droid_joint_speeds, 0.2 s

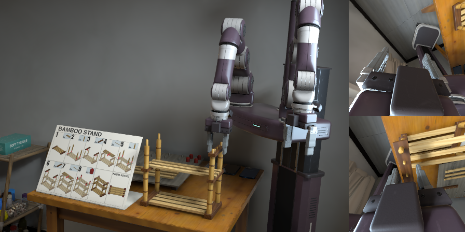R joints -44 43 -9 122 0 24 1, 327 66 257, -1 0 -100, 67 -74 0, 48. L joints 51 2 10 145 0 22 -51, 194 355 332, 1 1 -100, 1 -100 -1, 94. Torso joints 843. Base. Camera 1201 1410 695, -44 -87 -19, -89 44 5

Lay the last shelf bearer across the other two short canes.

[0.01, -0.22, -0.07, 0.02, 0.00, 0.26, -0.01, 0.49, 0.00, 0.00, 0.00, 0.00, 0.00, 0.00, 0.00, 0.00, 0.001, 0.000, 0.000, 0.00]
